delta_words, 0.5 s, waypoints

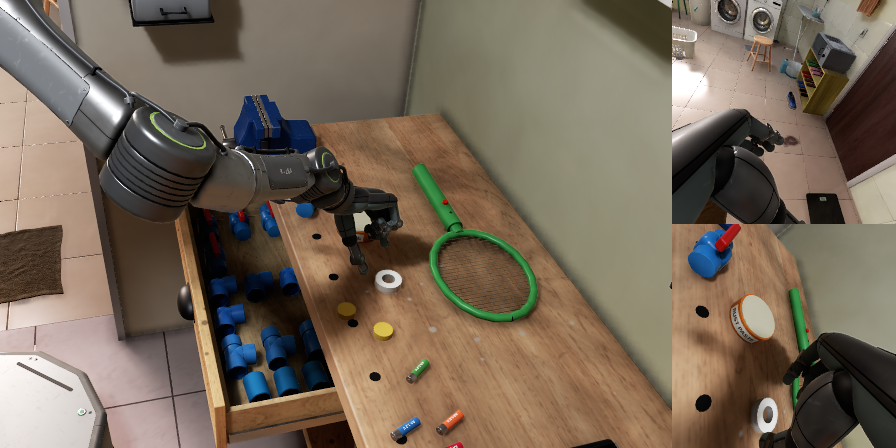R 125 832 971, 37 91 -20, 49 -1 87, 44, tips 18 13 148, 18 98 149, 7 52 89, -12 48 79, -25 47 71. L -764 753 1754, 74 65 19, 41 -22 -88, 114, tips 18 13 147, 25 -124 148, 5 -124 149, -15 -125 145, -33 -123 122. Camera 1058, 4 62 78, 100 -7 0

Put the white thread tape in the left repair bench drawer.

R right 10 ccw 1t500500500i500500500m500500500r500501500l500500500 L right 0 tipaway 0
